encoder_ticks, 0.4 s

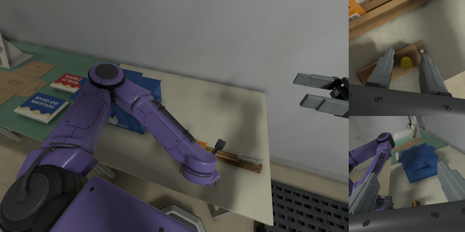R joints 155 36 9 100 78 -91 98, 493 -142 378, -3 100 -7, 99 2 -14, 94. L joints 96 25 72 135 35 86 61, 329 -9 60, 33 -19 -93, -50 -87 0, 42. Torso joints 687. Base. Head 25 52. Camera 119 31 616, 56 26 -79, 42 -91 0
3814,2456,2155,3191,2932,1018,3165,94,3139,2333,2867,3584,2444,3031,2745,42,687,0,0,2048,2328,2640

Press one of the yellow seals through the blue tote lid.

3814,2456,2155,3191,2932,1018,3165,94,3131,2330,2856,3580,2429,3027,2755,42,687,0,0,2048,2328,2640
